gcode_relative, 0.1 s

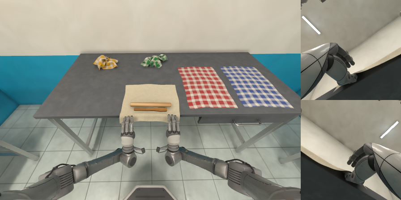R 515 -112 802, 96 1 28, -28 0 96, 27, tips 15 30 134, 25 73 135, 6 75 135, -11 72 132. L 507 112 801, 96 1 29, 29 0 -96, 28, tips 15 -27 134, 24 -71 136, 6 -72 135, -11 -71 132. Base. Head 0 48. Camera 133 0 1386, 67 0 -74, 0 -100 0

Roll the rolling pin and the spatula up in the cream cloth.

T1 G91 G1 X0.0 Y0.0 Z0.0 A0.0 B0.4 C-0.1 S19.6
T1 M100 (thumb) 1.0 1.1 0.3
T1 M100 (index) 0.3 -1.0 0.0
T1 M100 (middle) 0.0 -2.6 -0.2
T1 M100 (ring) 0.0 -1.6 0.0
T2 G91 G1 X-0.5 Y0.1 Z0.3 A0.0 B0.3 C0.0 S21.2
T2 M100 (middle) 0.0 1.6 0.0
T2 M100 (ring) 0.0 1.3 0.0
